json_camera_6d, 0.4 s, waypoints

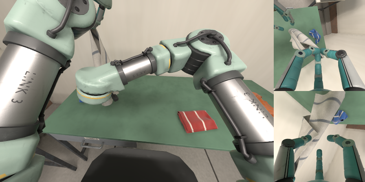R -178 -56 440, -33 -18 93, -93 22 -29, 50, tips 0 -33 146, 28 16 147, -28 16 147. L -195 -281 387, -58 55 60, -81 -29 -51, 0, tips 0 10 144, 8 -1 142, -1 -6 141. Base. Head 5 40. Camera 1378, 0 -76 -65
{"right": {"position": [-0.178, -0.056, 0.440], "rotation": [0.152, 0.960, 0.236, -0.931, 0.219, -0.293], "gripper": 0.050, "thumb": [0.000, -0.033, 0.146], "index": [0.028, 0.016, 0.147], "middle": [-0.028, 0.016, 0.147]}, "left": {"position": [-0.195, -0.281, 0.387], "rotation": [0.109, 0.784, -0.611, -0.807, -0.289, -0.515], "gripper": 0.000, "thumb": [0.000, 0.010, 0.144], "index": [0.008, -0.001, 0.142], "middle": [-0.001, -0.006, 0.141]}, "base": [0.000, 0.000, 0.000], "head": [0.086, 0.699]}

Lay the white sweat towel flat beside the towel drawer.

{"right": {"position": [-0.183, -0.071, 0.488], "rotation": [0.157, 0.960, 0.233, -0.929, 0.223, -0.296], "gripper": 0.050, "thumb": [0.000, -0.033, 0.146], "index": [0.028, 0.016, 0.147], "middle": [-0.028, 0.016, 0.147]}, "left": {"position": [-0.195, -0.281, 0.387], "rotation": [0.109, 0.785, -0.610, -0.806, -0.289, -0.516], "gripper": 0.029, "thumb": [0.000, -0.016, 0.125], "index": [-0.022, 0.013, 0.115], "middle": [0.023, 0.013, 0.115]}, "base": [0.000, 0.000, 0.000], "head": [0.087, 0.699]}
